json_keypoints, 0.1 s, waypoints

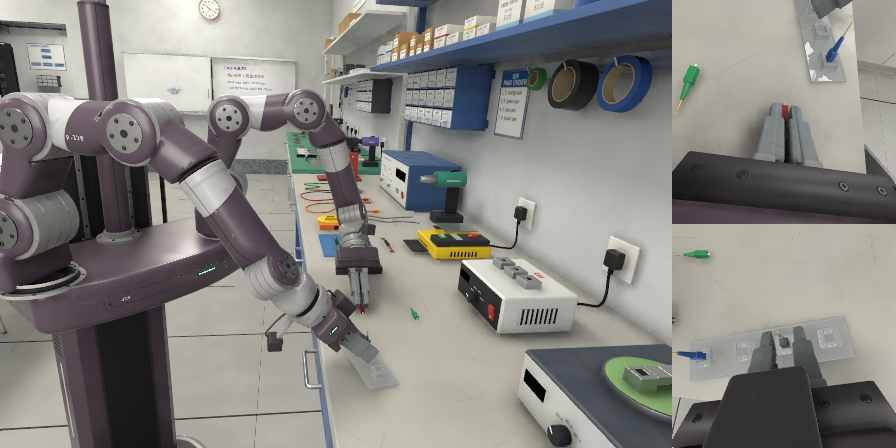R 504 133 28, 38 61 -70, 85 -53 0, 22. L 391 288 19, 54 -54 -65, -71 -70 0, 8. Camera 835 -402 440, -58 76 -29, 79 61 4
{"right": {"points": [457.8, 60.4, 112.1, 485.9, 144.3, 28.4, 521.6, 122.0, 28.5]}, "left": {"points": [326.7, 352.7, 96.6, 381.0, 278.1, 18.6, 401.0, 298.0, 18.6]}}

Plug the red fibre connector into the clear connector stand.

{"right": {"points": [457.1, 61.4, 109.7, 487.7, 143.2, 25.6, 518.2, 124.1, 25.7]}, "left": {"points": [326.6, 352.1, 96.9, 384.1, 280.9, 18.5, 398.2, 295.2, 18.5]}}
